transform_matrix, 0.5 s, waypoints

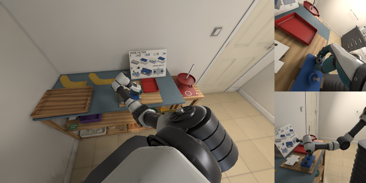R 450 -388 895, 0 0 -100, -61 -80 0, 27, tips 15 25 125, 24 67 126, 7 68 125, -10 40 66, -22 40 59. Base. Head -41 50. Camera 51 -54 1539, 49 -42 -77, -65 -76 0
matrix: 0.796 -0.606 -0.003 0.450 -0.606 -0.796 0.003 -0.388 -0.004 -0.001 -1.000 0.895; gripper: 0.027; thumb: 0.015 0.025 0.125; index: 0.024 0.067 0.126; middle: 0.007 0.068 0.125; ring: -0.010 0.040 0.066; little: -0.022 0.040 0.059
base: 0.000 0.000 0.000
head: -0.711 0.868

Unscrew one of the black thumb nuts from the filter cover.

matrix: 0.955 -0.297 -0.001 0.450 -0.297 -0.955 0.001 -0.388 -0.001 -0.001 -1.000 0.894; gripper: 0.010; thumb: 0.016 0.047 0.118; index: 0.022 0.056 0.122; middle: 0.006 0.060 0.122; ring: -0.010 0.040 0.061; little: -0.021 0.040 0.055
